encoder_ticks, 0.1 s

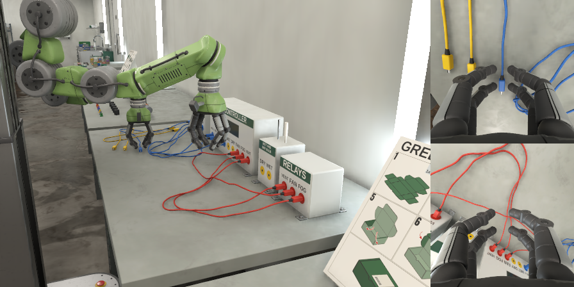R joints 24 -15 87 41 120 148 -36, 468 -369 147, 0 0 -100, -67 74 0, 22, tips 18 -19 147, 18 19 146, -18 19 147, -18 -19 146. L joints -19 -45 66 83 49 -133 -119, 346 104 25, -1 0 -100, 99 -13 -1, 17, tips 18 16 147, 18 -17 147, -18 -17 147, -18 19 146. Torso joints 758. Base. Camera 122 -1333 454, 34 90 -29, 94 -35 0
2321,1875,3036,2518,3410,3734,1634,22,18,-19,147,18,19,146,-18,19,147,-18,-19,146,1827,1540,2802,2998,2608,529,697,17,18,16,147,18,-17,147,-18,-17,147,-18,19,146,758,0,0,2048

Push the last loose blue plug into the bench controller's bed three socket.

2321,1875,3036,2518,3410,3734,1634,23,18,-19,147,18,20,146,-18,19,147,-18,-19,146,1826,1548,2779,3001,2590,555,680,8,18,11,147,18,-11,147,-18,-11,147,-18,14,146,758,0,0,2048
